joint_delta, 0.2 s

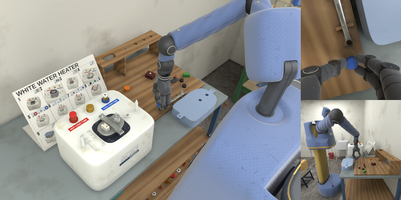R joints 104 48 -122 122 -66 -4 -3, 617 -275 54, 1 1 -100, -96 29 -1, 17, tips 0 -21 176, 15 18 178, -15 19 178. Torso joints 704. Base. Camera -84 528 1113, 50 -52 -70, -67 -74 7

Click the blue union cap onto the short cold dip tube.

R525484512512484527529485t500516493i500486495m500488496 B500500500
